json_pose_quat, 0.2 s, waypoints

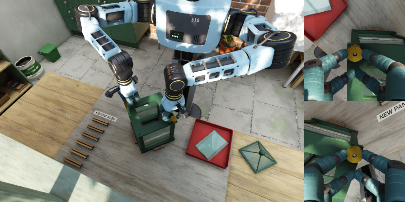R 478 -147 219, -1 0 -100, -50 -86 0, 18, tips 19 -17 130, 19 18 131, -19 5 126, -19 -5 126. L 489 48 220, 0 0 -100, 71 -71 0, 18, tips 19 18 130, 19 -17 131, -19 -3 126, -19 7 127. Camera 846 125 810, -54 -25 -80, -35 93 -5
{"right": {"position": [0.478, -0.147, 0.219], "rotation": [0.000, 0.965, -0.261, -0.003], "gripper": 0.018, "thumb": [0.019, -0.017, 0.130], "index": [0.019, 0.018, 0.131], "middle": [-0.019, 0.005, 0.126], "ring": [-0.019, -0.005, 0.126]}, "left": {"position": [0.489, 0.048, 0.220], "rotation": [0.000, -0.924, -0.382, 0.001], "gripper": 0.018, "thumb": [0.019, 0.018, 0.130], "index": [0.019, -0.017, 0.131], "middle": [-0.019, -0.003, 0.126], "ring": [-0.019, 0.007, 0.127]}}

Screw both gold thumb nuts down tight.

{"right": {"position": [0.485, -0.140, 0.220], "rotation": [0.000, 0.865, -0.502, -0.002], "gripper": 0.005, "thumb": [0.019, -0.003, 0.125], "index": [0.019, -0.003, 0.122], "middle": [-0.019, -0.002, 0.123], "ring": [-0.019, 0.002, 0.123]}, "left": {"position": [0.484, 0.056, 0.221], "rotation": [0.001, -0.991, -0.134, 0.002], "gripper": 0.004, "thumb": [0.019, -0.004, 0.120], "index": [0.019, 0.015, 0.114], "middle": [-0.019, 0.015, 0.115], "ring": [-0.019, -0.013, 0.116]}}
